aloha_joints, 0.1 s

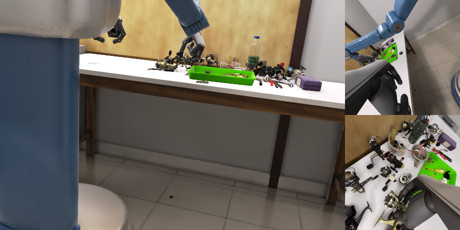R joints 60 12 -33 52 28 -104 101, 921 -212 825, -5 50 -86, 7 -86 -51, 27, tips 21 41 176, 35 89 178, 8 89 178, -14 61 79, -31 59 72. L joints 38 42 -45 130 66 -79 -4, 519 72 896, -1 0 -100, -31 95 1, 20, tips 24 -37 155, 24 -95 157, 9 -62 106, -14 -57 94, -30 -55 85. Torso joints 349. Camera -987 -666 1040, 93 24 -28, 27 -96 8
[0.658, 0.735, -0.781, 2.276, 1.158, -1.372, -0.078, 0.15, 0.024, -0.037, 0.155, 0.024, -0.095, 0.157, 0.009, -0.062, 0.106, -0.014, -0.057, 0.094, -0.030, -0.055, 0.085, 1.041, 0.216, -0.574, 0.904, 0.496, -1.818, 1.755, 0.20, 0.021, 0.041, 0.176, 0.035, 0.089, 0.178, 0.008, 0.089, 0.178, -0.014, 0.061, 0.079, -0.031, 0.059, 0.072, 0.349]

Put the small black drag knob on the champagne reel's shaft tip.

[0.658, 0.735, -0.781, 2.276, 1.159, -1.373, -0.078, 0.15, 0.023, -0.037, 0.155, 0.024, -0.095, 0.157, 0.009, -0.062, 0.106, -0.015, -0.057, 0.094, -0.030, -0.055, 0.085, 1.040, 0.216, -0.575, 0.905, 0.495, -1.818, 1.756, 0.23, 0.021, 0.038, 0.176, 0.035, 0.092, 0.178, 0.009, 0.093, 0.178, -0.015, 0.062, 0.079, -0.030, 0.059, 0.072, 0.349]
